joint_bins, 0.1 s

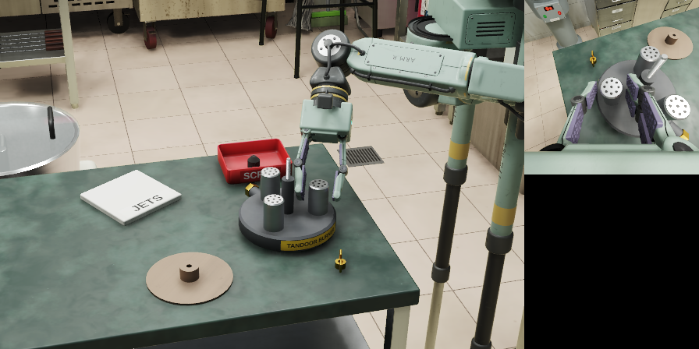R joints -107 107 72 138 112 101 -102, 528 339 74, 22 71 -67, 95 -30 0, 48. Torso joints 546. Base. Camera 784 1562 803, -11 -86 -49, -99 13 0

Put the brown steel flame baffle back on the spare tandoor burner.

128 129 125 127 126 129 129 102 128 128 128 128
